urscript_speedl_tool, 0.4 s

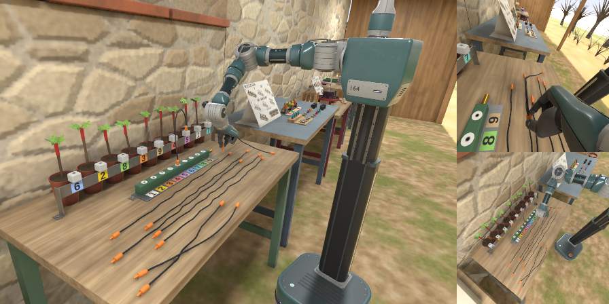R 1 440 1201, -20 95 26, 80 1 60, 0, tips 13 35 125, 16 57 126, 7 45 63, -10 43 56, -22 42 51. Base. Camera 558, 2 37 93, 100 -6 0

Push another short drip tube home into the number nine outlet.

speedl(in_tool([0.119, 0.002, 0.080, 0.45, 0.43, -0.97]), a=5)
rq_move(255)
set_thumb([0.000, 0.000, 0.000])
set_index([0.000, 0.000, 0.000])
set_middle([0.000, 0.000, 0.000])
set_ring([0.000, 0.000, 0.000])
set_little([0.000, 0.000, 0.000])
set_base([0.000, 0.000, 0.000])
